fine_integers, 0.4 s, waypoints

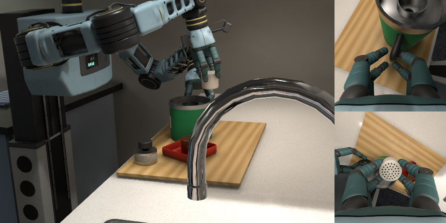R 471 0 210, 19 10 -98, 47 -88 0, 29, tips 19 -22 130, 19 23 131, -19 23 131, -19 -22 131. L 412 112 75, 22 -60 -76, -94 -35 0, 8, tips 18 12 131, 19 -12 131, -19 -12 131, -19 12 131. Camera 790 -1295 473, -32 91 -27, 95 32 -4
47064,-47,21004,-29814,-7510,-3220,2926,1870,-2196,13048,1857,2350,13069,-1857,2270,13087,-1857,-2209,13059,41187,11235,7543,21584,-15044,7904,763,1822,1188,13069,1857,-1195,13109,-1857,-1164,13086,-1857,1203,13075

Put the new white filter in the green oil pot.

40929,541,17688,-29169,-9314,-3070,1552,1803,-1059,12708,1857,454,12431,-1857,416,12448,-1857,-412,12456,41180,11189,7524,21592,-15045,7907,684,1821,1184,13064,1857,-1214,13098,-1857,-1216,13077,-1857,1127,13088
